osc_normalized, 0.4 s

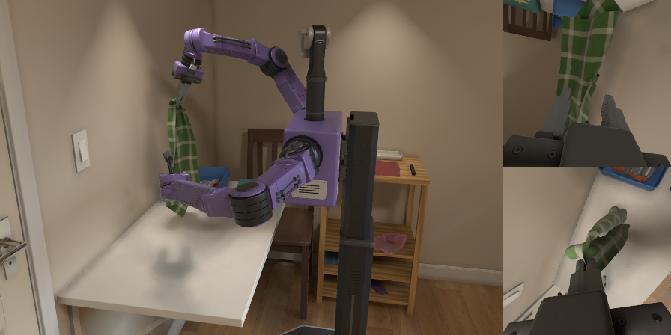R 520 -3 1261, 33 0 -94, -77 -58 -27, 2. L 492 143 1025, 33 -93 -17, 94 34 0, 44. Base. Camera -71 1509 1526, 21 -93 -31, -98 -22 0

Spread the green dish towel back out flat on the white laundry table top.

[0.000, 0.000, 0.000, 0.000, 0.000, 0.000, 1.00, 0.000, 0.000, 0.000, 0.000, 0.000, 0.000, 0.07, 0.000, 0.000, 0.000]
